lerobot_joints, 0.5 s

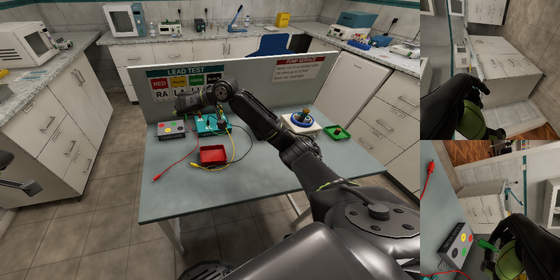R joints 50 37 -33 97 66 -63 -58, 605 -161 177, 64 -2 -76, 15 98 11, 2, tips 18 34 106, 19 57 108, 6 45 63, -10 43 56, -22 42 51. L joints 79 65 -76 119 -146 87 -159, 516 374 202, 18 68 -71, -97 25 0, 47, tips 15 -4 123, 15 -89 124, 6 -43 74, -10 -40 66, -22 -39 59. Torso joints 446. Base. Camera 97 -34 557, 63 -30 -71, -42 -91 0
{"right_j1.pos": 50.2, "right_j2.pos": 36.6, "right_j3.pos": -32.8, "right_j4.pos": 96.8, "right_j5.pos": 65.9, "right_j6.pos": -63.3, "right_j7.pos": -57.6, "right_grip.pos": 2, "right_thumb_x.pos": 18.1, "right_thumb_y.pos": 33.6, "right_thumb_z.pos": 106.0, "right_index_x.pos": 18.7, "right_index_y.pos": 56.6, "right_index_z.pos": 107.6, "right_middle_x.pos": 6.5, "right_middle_y.pos": 44.8, "right_middle_z.pos": 63.3, "right_ring_x.pos": -10.2, "right_ring_y.pos": 43.3, "right_ring_z.pos": 56.0, "right_little_x.pos": -22.2, "right_little_y.pos": 42.1, "right_little_z.pos": 51.1, "left_j1.pos": 79.4, "left_j2.pos": 65.0, "left_j3.pos": -75.6, "left_j4.pos": 118.7, "left_j5.pos": -146.3, "left_j6.pos": 86.6, "left_j7.pos": -158.9, "left_grip.pos": 49, "left_thumb_x.pos": 14.8, "left_thumb_y.pos": -4.0, "left_thumb_z.pos": 123.4, "left_index_x.pos": 14.8, "left_index_y.pos": -89.1, "left_index_z.pos": 124.2, "left_middle_x.pos": 6.3, "left_middle_y.pos": -43.4, "left_middle_z.pos": 74.4, "left_ring_x.pos": -10.0, "left_ring_y.pos": -40.4, "left_ring_z.pos": 65.7, "left_little_x.pos": -21.6, "left_little_y.pos": -38.9, "left_little_z.pos": 59.1, "t1.pos": 445.9, "forward.pos": 0.0, "left.pos": 0.0, "turn_left.pos": 0.0}

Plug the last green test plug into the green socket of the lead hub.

{"right_j1.pos": 57.5, "right_j2.pos": 20.2, "right_j3.pos": -36.9, "right_j4.pos": 61.4, "right_j5.pos": 74.1, "right_j6.pos": -48.2, "right_j7.pos": -100.2, "right_grip.pos": 1, "right_thumb_x.pos": 18.1, "right_thumb_y.pos": 38.0, "right_thumb_z.pos": 102.3, "right_index_x.pos": 19.7, "right_index_y.pos": 49.6, "right_index_z.pos": 104.6, "right_middle_x.pos": 6.4, "right_middle_y.pos": 44.9, "right_middle_z.pos": 63.2, "right_ring_x.pos": -10.2, "right_ring_y.pos": 43.6, "right_ring_z.pos": 55.6, "right_little_x.pos": -21.7, "right_little_y.pos": 41.9, "right_little_z.pos": 51.7, "left_j1.pos": 79.4, "left_j2.pos": 65.1, "left_j3.pos": -75.6, "left_j4.pos": 118.8, "left_j5.pos": -146.2, "left_j6.pos": 86.6, "left_j7.pos": -158.8, "left_grip.pos": 49, "left_thumb_x.pos": 14.9, "left_thumb_y.pos": -3.9, "left_thumb_z.pos": 123.4, "left_index_x.pos": 14.9, "left_index_y.pos": -89.2, "left_index_z.pos": 124.0, "left_middle_x.pos": 6.3, "left_middle_y.pos": -43.4, "left_middle_z.pos": 74.5, "left_ring_x.pos": -10.1, "left_ring_y.pos": -40.4, "left_ring_z.pos": 65.6, "left_little_x.pos": -21.3, "left_little_y.pos": -38.9, "left_little_z.pos": 59.1, "t1.pos": 445.9, "forward.pos": 0.0, "left.pos": -0.2, "turn_left.pos": 0.0}
